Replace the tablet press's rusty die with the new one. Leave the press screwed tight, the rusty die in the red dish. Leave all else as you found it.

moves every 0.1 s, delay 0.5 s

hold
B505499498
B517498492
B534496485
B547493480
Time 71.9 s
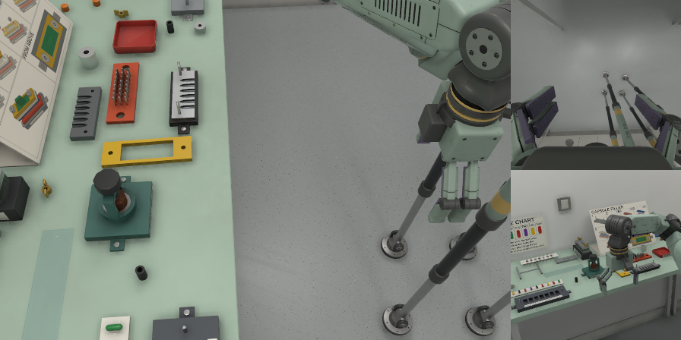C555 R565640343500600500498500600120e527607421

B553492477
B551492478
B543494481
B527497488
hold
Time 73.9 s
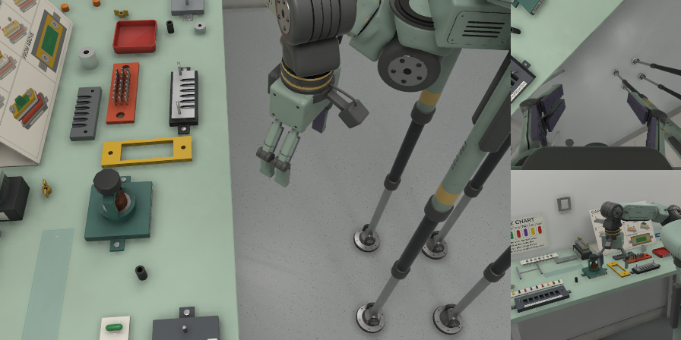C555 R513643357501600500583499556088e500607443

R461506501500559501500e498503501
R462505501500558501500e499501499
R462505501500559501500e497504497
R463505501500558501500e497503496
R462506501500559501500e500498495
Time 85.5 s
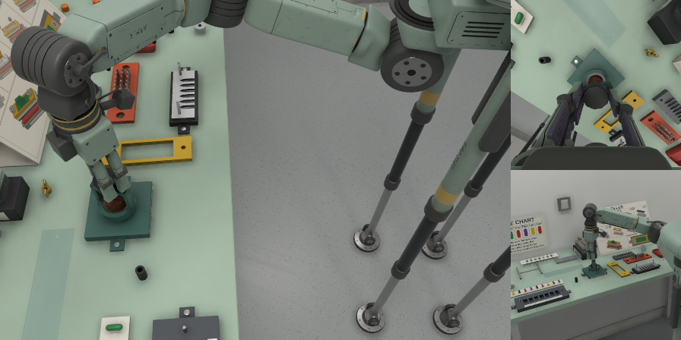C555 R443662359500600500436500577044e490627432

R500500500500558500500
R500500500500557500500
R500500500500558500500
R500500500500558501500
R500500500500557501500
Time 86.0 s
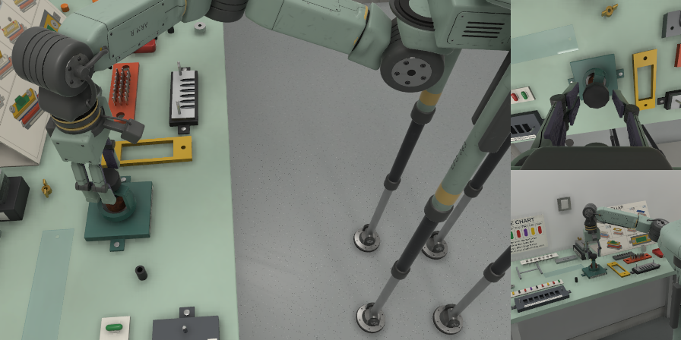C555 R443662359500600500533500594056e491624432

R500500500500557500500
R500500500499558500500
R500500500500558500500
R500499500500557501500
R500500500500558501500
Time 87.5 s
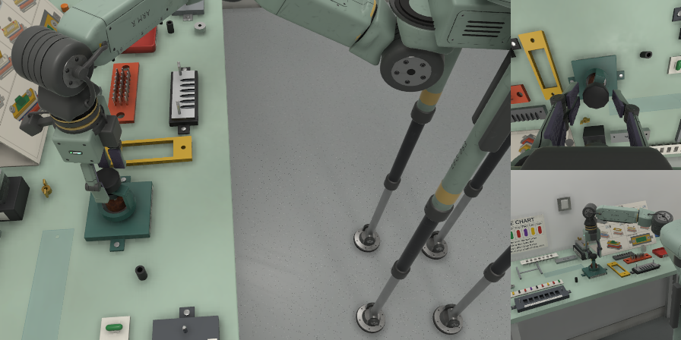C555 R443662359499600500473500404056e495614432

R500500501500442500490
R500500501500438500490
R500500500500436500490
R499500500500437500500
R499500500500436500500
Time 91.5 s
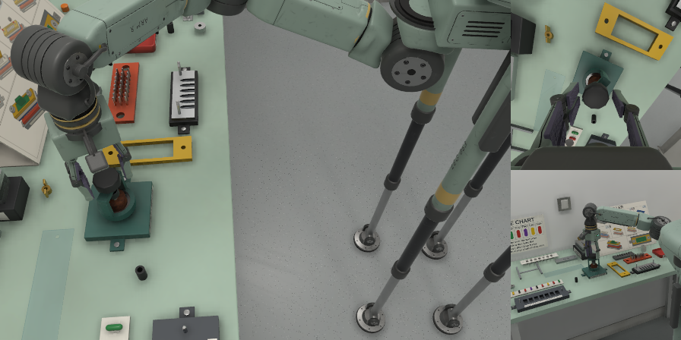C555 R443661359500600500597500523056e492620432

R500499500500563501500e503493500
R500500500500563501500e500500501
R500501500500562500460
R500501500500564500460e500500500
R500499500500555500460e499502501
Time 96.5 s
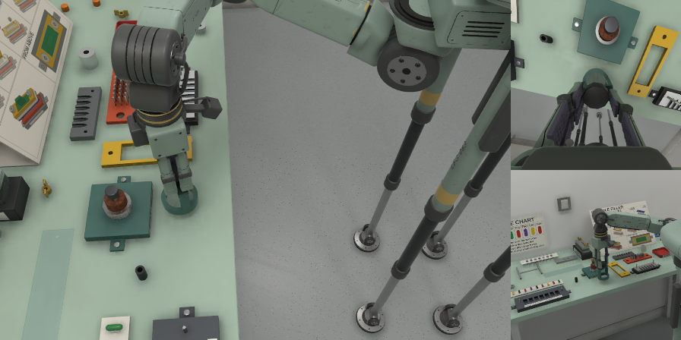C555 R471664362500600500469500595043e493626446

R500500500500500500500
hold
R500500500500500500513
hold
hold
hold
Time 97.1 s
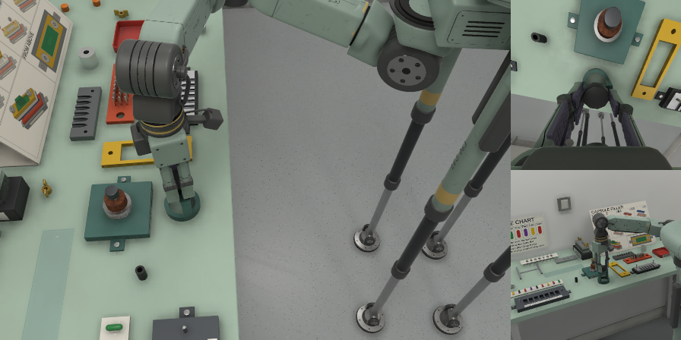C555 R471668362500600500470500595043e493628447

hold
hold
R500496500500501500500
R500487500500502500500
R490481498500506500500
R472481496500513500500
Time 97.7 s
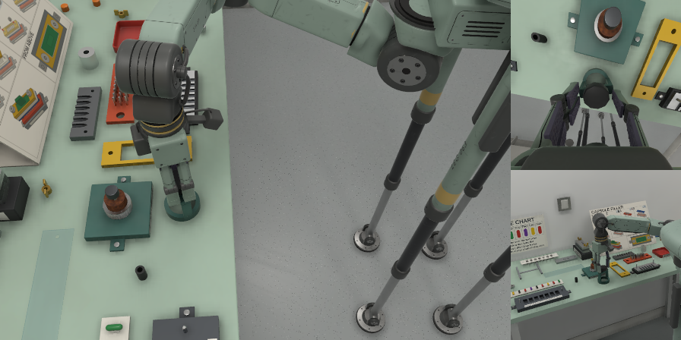C555 R471668362500600500470500595056e493628447

R456489495500518500500
R447499494500520500500
R450511494500519501500
R460523495500517501500
R474530498500515501500
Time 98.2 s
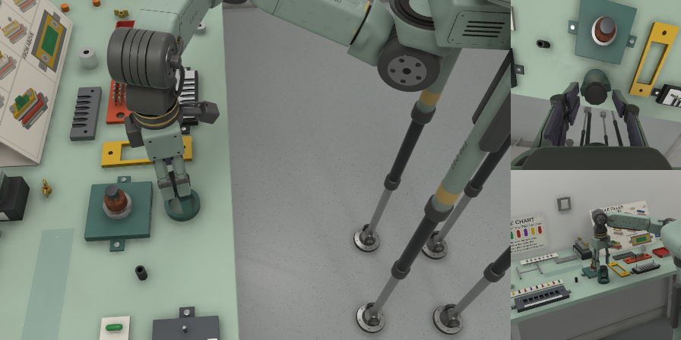C555 R466661361500600500479500598056e493624444

R488530499500511501500
R497524500500507501500
R500519500
R500511500
R500506500
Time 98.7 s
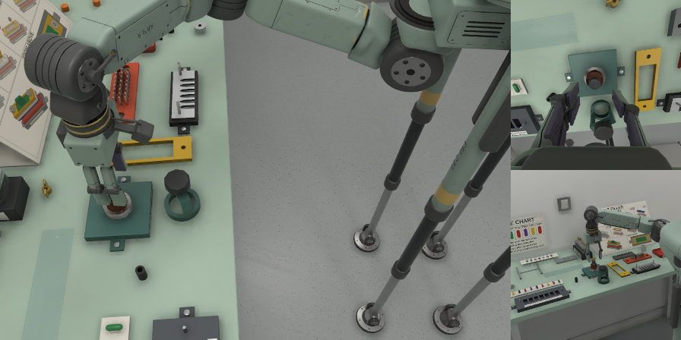C555 R444668359501600500511500599056e490627434

hold
hold
R500500500500500500460
R500500500500500500460
R500500500500500500460
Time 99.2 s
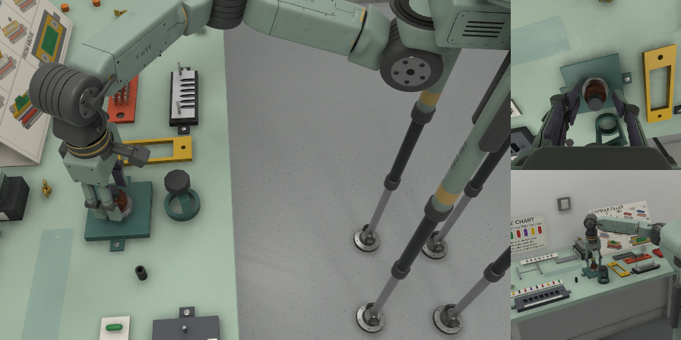C555 R443676359500600500517500599056e489631435

R500500500500500500460
R500500500500500500460
R500500500500500500465
hold
hold
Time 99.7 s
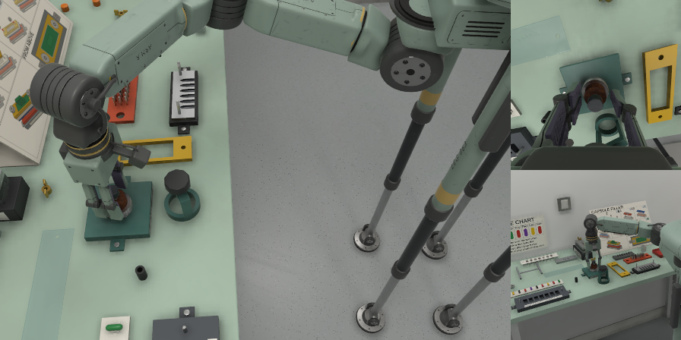C555 R443676359500600500517500599042e489631435

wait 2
R500493500500501500500
R500487500500502500500
R500481500500503501500
R500479503500504501500
R499474514500506500500
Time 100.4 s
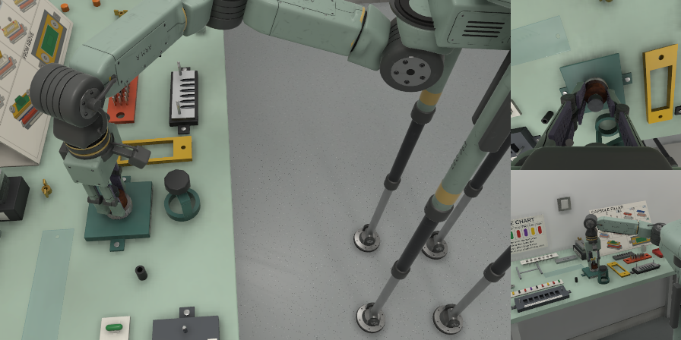C555 R443676359500600500517500599034e489631435

R499473529500508500500
R498480545500510500500
R497491555500510500500
R497498558500510499500
R497500558500510499500
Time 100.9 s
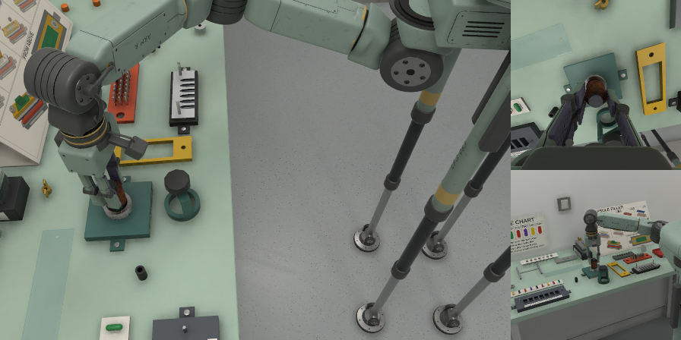C555 R443668361500600500523500597034e490626435

R497499560500511500500
R497499560500511500500
R497499559500511500500
R497500559501510499500
R497499560501510500500
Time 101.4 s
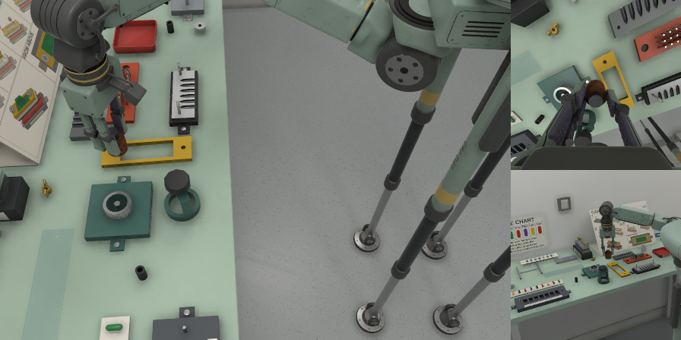C555 R442663391500600500542500591034e497624456

R497499559500511500500
R497499560500511500500
R497499559500510500500
R497499559501510500500
R497499558501511500500e522489516
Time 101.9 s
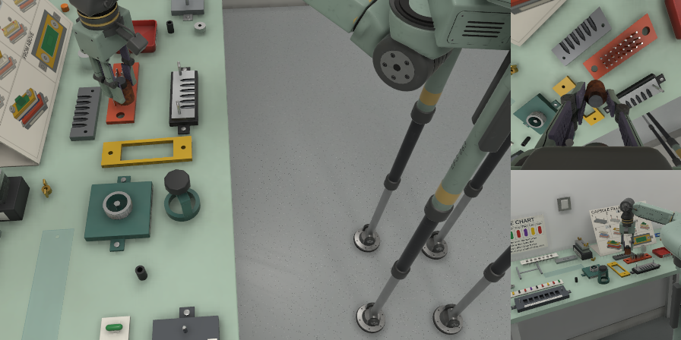C555 R441663421500600500558500581034e508625474

R497500559501511500500e521487513
R497500558500510500500e517494512
R497507552500510500500
R498514543500509500500
R499519527501507500500
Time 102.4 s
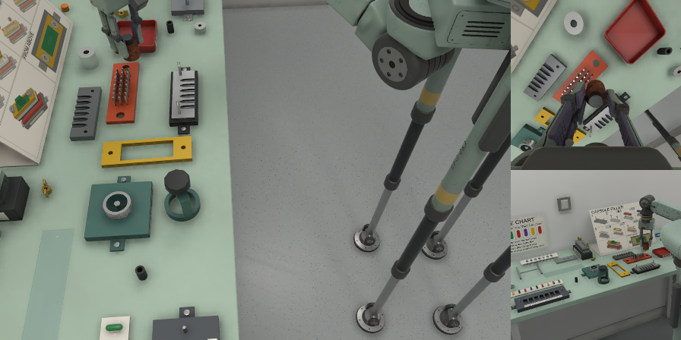C555 R439663452500600500573500569034e519625486

R499518513501504500500
R499510503
R500502500
hold
hold
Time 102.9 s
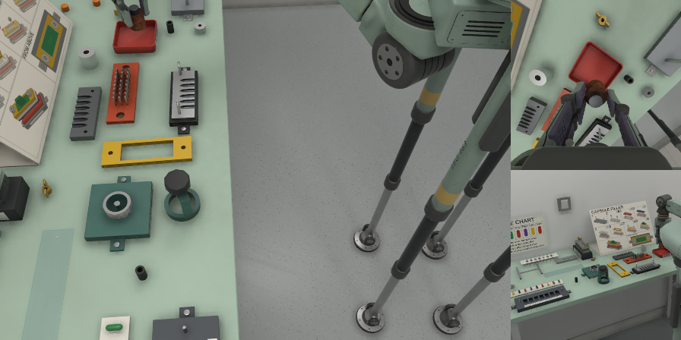C555 R438669474500600500582500557034e525626492

hold
hold
hold
R501499499
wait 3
R498509504
R497519507
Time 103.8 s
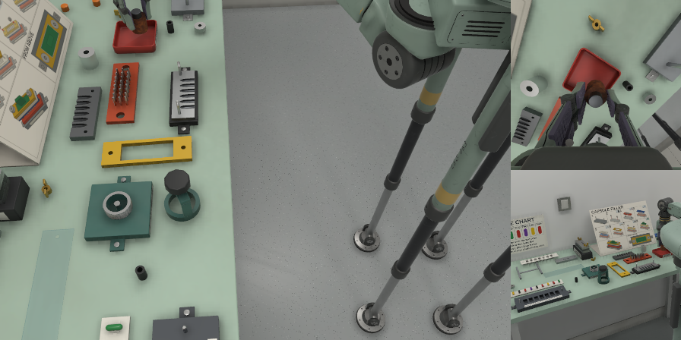C555 R438671474500600500583500556034e525627492

R497522506
R499514502
R500506500
hold
hold
hold
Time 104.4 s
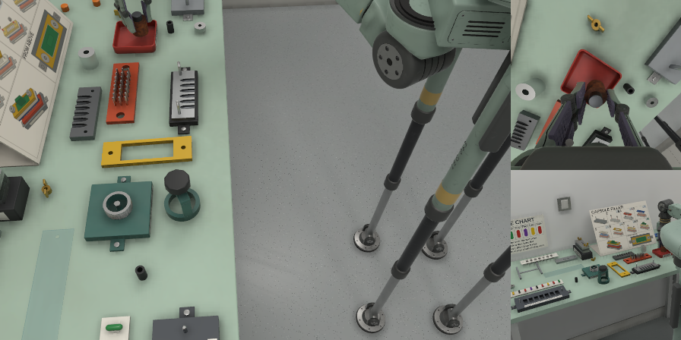C555 R438676476500600500583499556034e525631493

R501500500500501500510
R501500500500501500508
hold
hold
R500499500
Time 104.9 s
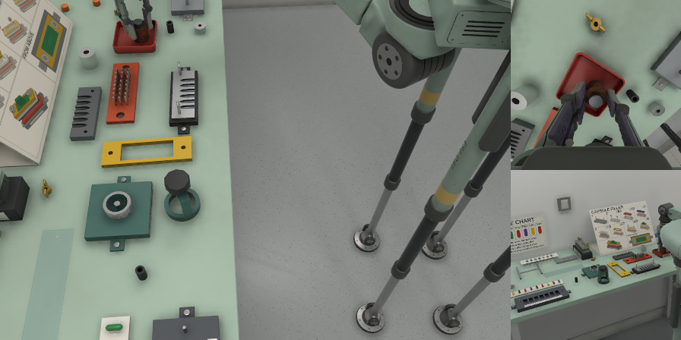C555 R437679476500600500583500556034e525632493

R500495498
R501491496
R502490496
R502493497
R501496499
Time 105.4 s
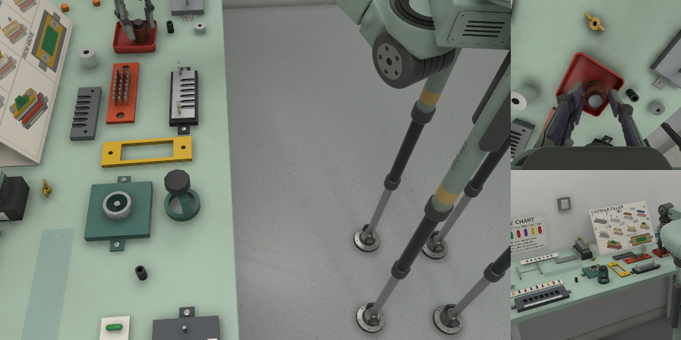C555 R438679476500600500583500556043e525632493

hold
hold
R500500500500500500460
R500500500500500500460
R500500500500500500460
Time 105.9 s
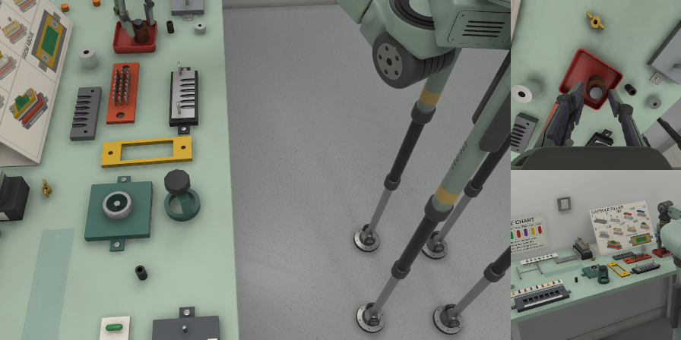C555 R438675475500600500583500556043e525630493

R500500500500500500464
hold
hold
hold
hold
hold
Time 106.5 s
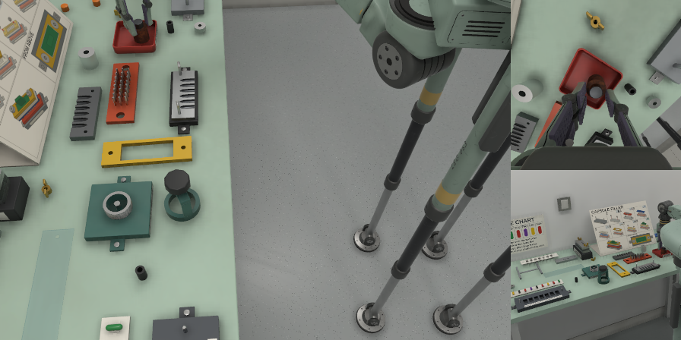C555 R438675475500600500583500556022e525630493

hold
R500490500500498500500
R500480500500496500500
R500473500500495501500
R498474498500494500500
R488475491500493500500
R477478481500491500500
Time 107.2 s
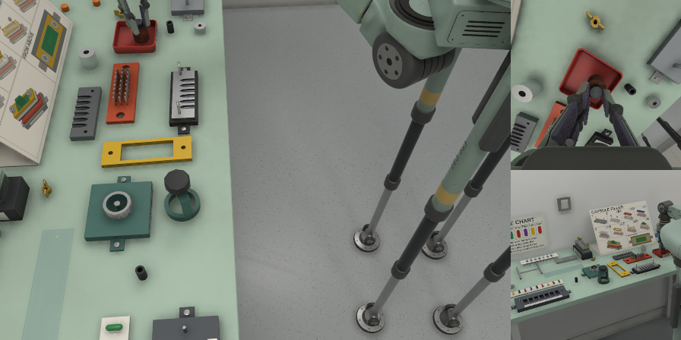C555 R438675475500600500583500556021e525629493

R468488473500490500500
R462496469500489500500
R459501467500490500500
R460504469501490501500
R469510475501491501500
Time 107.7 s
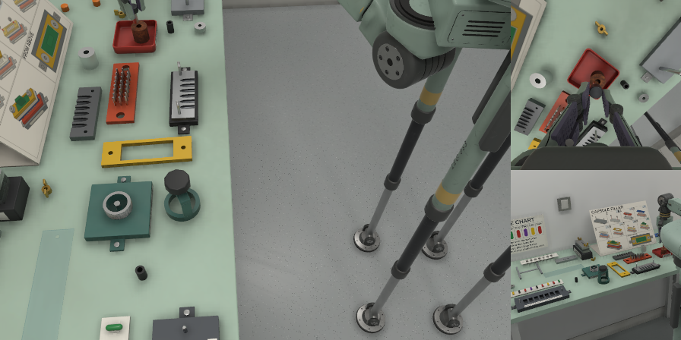C555 R435662472500600500576500564021e520623486

R480515484501494501500
R489516493500496501500
R496512498
R500507501
hold
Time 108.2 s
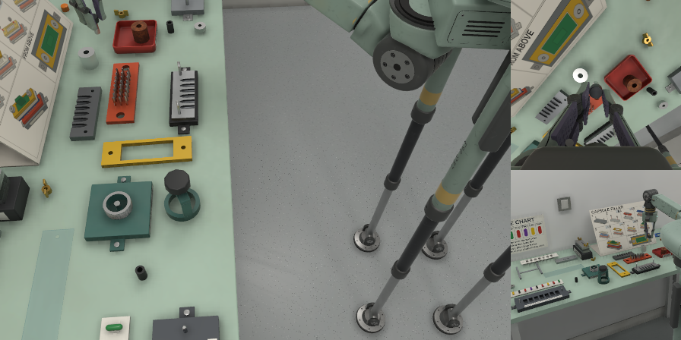C555 R416661457501600500563500577021e501625465

hold
R500500499
hold
R500500500
hold
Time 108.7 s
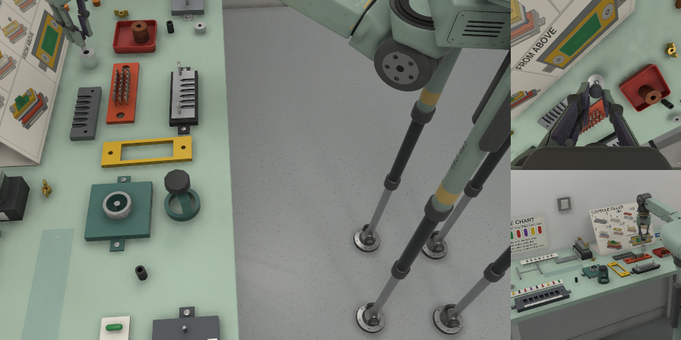C555 R412667454500600500560500580021e500627464

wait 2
R500501500
R501502500
R501503501
R500503500
R500504500
R500505500
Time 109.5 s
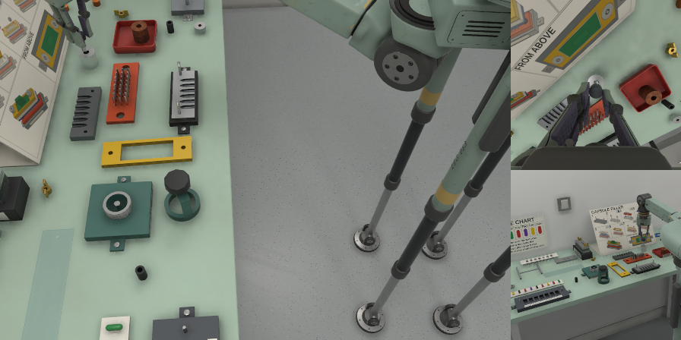C555 R412667454500600500560500580021e500627464

R500506501
R500505500
R500505500
R500505500
R500506500
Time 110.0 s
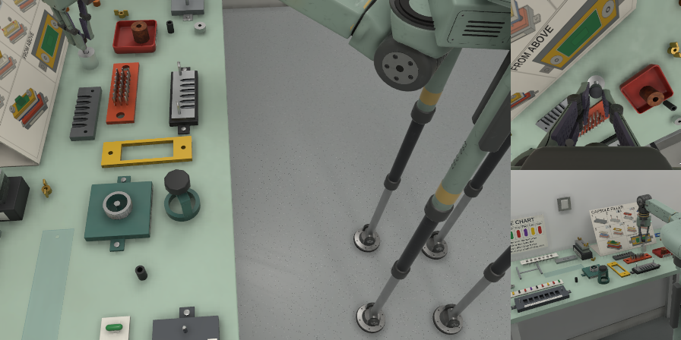C555 R412670454500600500560500580021e500628465

R500505500
R500505500
R500505500
R500505500
R500505500
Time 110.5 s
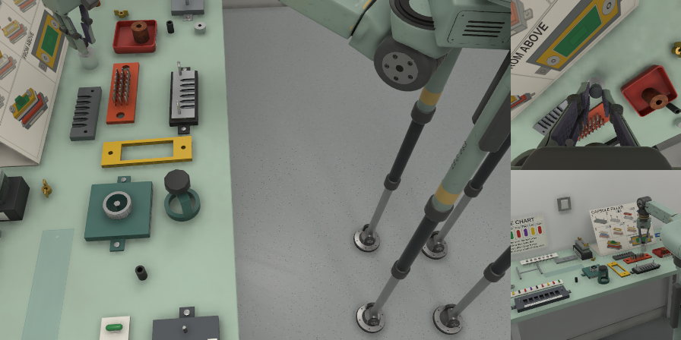C555 R412672454500600500560500580021e500630466

R500505500
R500505500
hold
hold
hold
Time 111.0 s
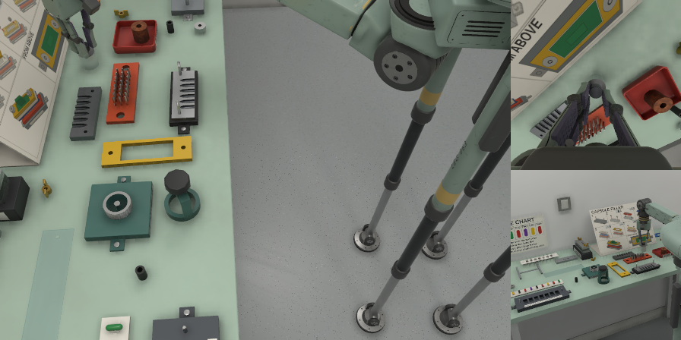C555 R412675454500600500560500580021e500631467

R500500500500500500526
hold
hold
hold
hold
hold
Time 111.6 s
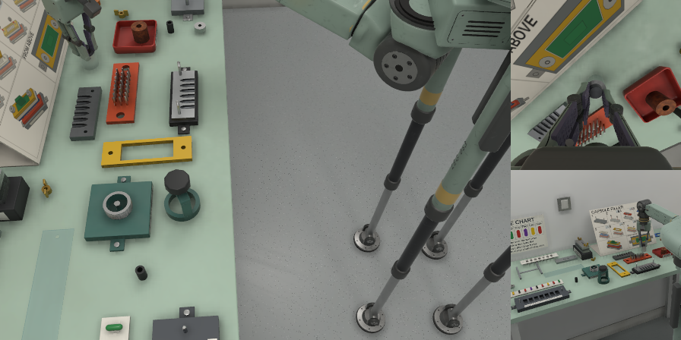C555 R412676454500600500560500580021e500632467

hold
hold
R499503500
R498507502
R497510502
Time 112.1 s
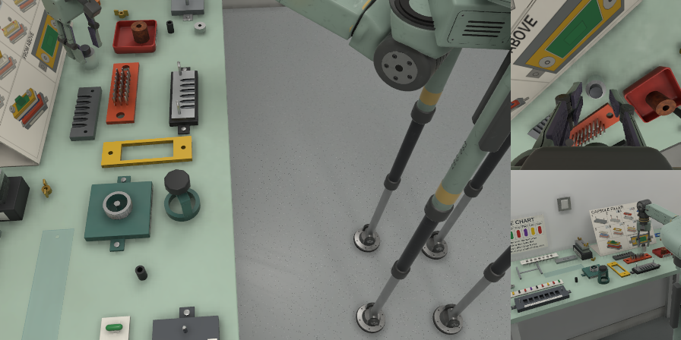C555 R412676454500600500560500580047e500632467

R497508502
R498505501
hold
hold
R500500500500500500460
R500500500500500500460
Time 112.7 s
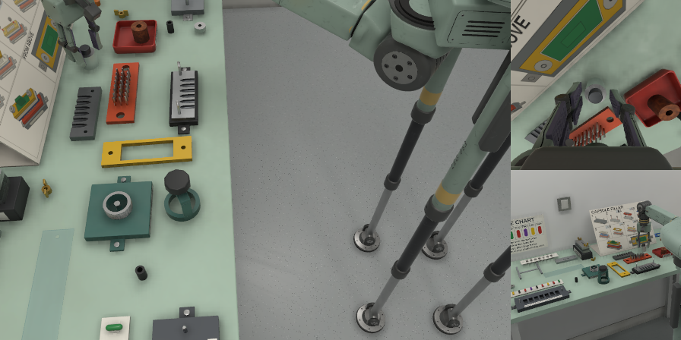C555 R411680455500600500560500580047e500633467

R500500500500500500460
R500500500500500500460
R500500500500500500465
hold
hold
hold
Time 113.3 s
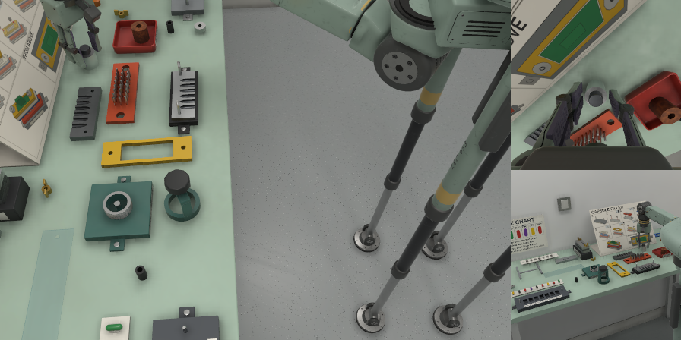C555 R411680455500600500560500580038e500633466

R500487499500499500500
R501472496500497500500
R505460485500495501500
R510458472500494500500
R514467461500493500500
R516477453500493500500
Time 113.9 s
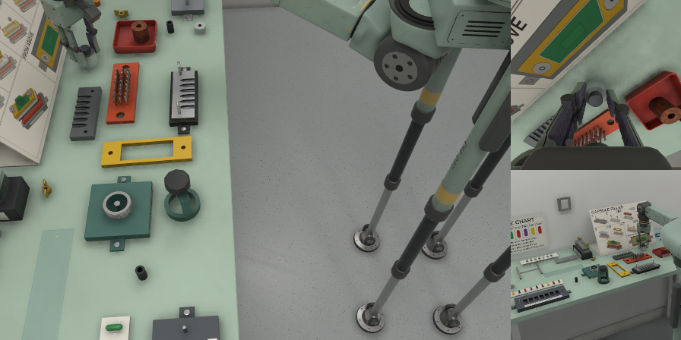C555 R411680455500600500560500580034e500633466

R518488450500494500500
R518494449500494499500
R518498447499494499500
R518499447499493500500
R518500449500494500500
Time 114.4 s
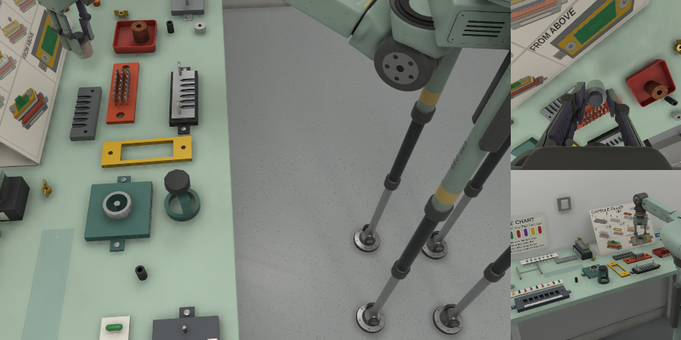C555 R415663442499600500551500586034e501624463

R518500447500494500500
R518499448500494500500
R518499447499493500500
R518499448499493500500
R518500448499494499500
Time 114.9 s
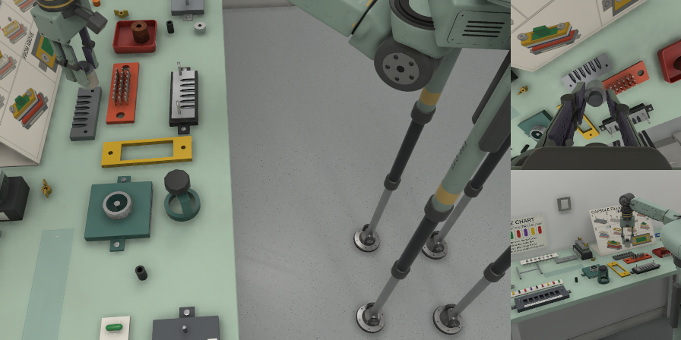C555 R424661416500600500541500591034e499623460

R518499448500494500500
R518500448500493500500
R517502449500493500500
R516506452500494500500
R512513464500495500500
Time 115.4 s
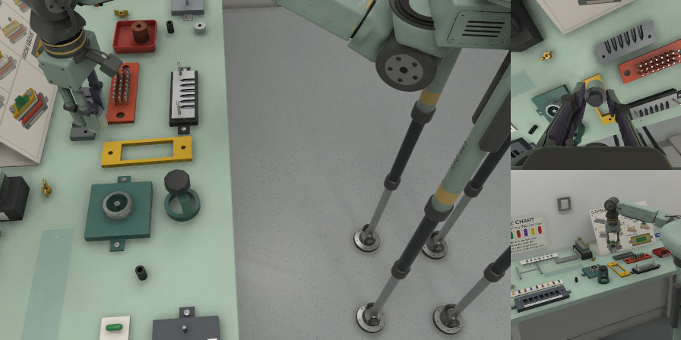C555 R434661386500600500530500595034e495622449

R508518479499496500500
R504518491
R501512498
R500506500500500500500
hold
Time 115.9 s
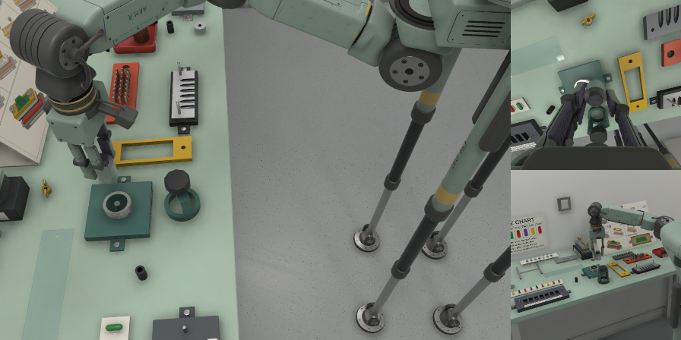C555 R442663362500600501520499598034e491622434

R500500500
hold
hold
hold
hold
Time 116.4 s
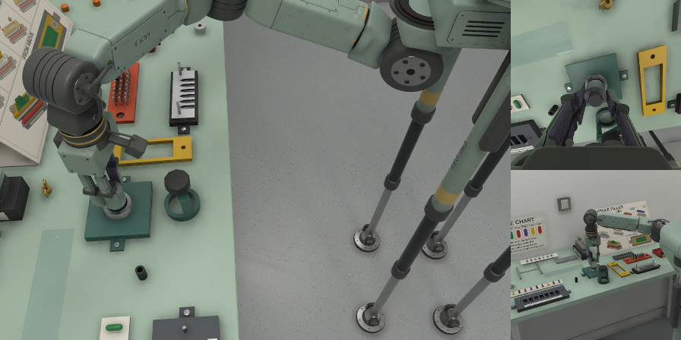C555 R443670359500600500517500599034e490626434

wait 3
R500500500
R500501500
R500502501
R500502501
R500503500
R501504500
R500506500
R499507500
